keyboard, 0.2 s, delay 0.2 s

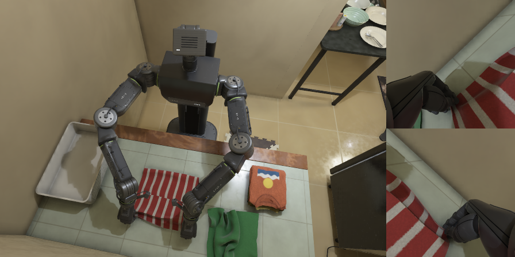R -248 1037 88, 1 100 1, -19 1 -98, 0, tips 12 39 103, 19 43 106, 4 35 104, -10 38 102, -23 40 92. L -11 1036 34, 0 100 1, 18 -1 98, 0, tips 12 -41 103, 18 -39 104, 2 -41 106, -11 -38 102, -23 -40 92. Base. Camera 1909, 2 89 46, 100 -2 0

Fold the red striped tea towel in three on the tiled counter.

R> r8 L> d1 r8 w2 k1
